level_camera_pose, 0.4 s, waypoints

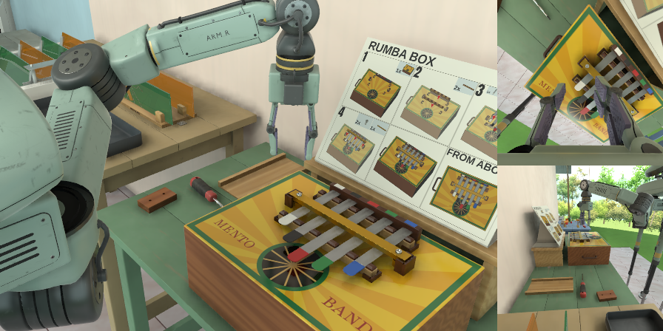R 76 427 817, 0 100 0, 100 0 -9, 50. Base. Camera 737, 0 50 87, 100 0 0
R519607454500600500600500491050 B500500500

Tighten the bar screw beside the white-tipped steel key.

R518605454500600500600500492050 B501500500
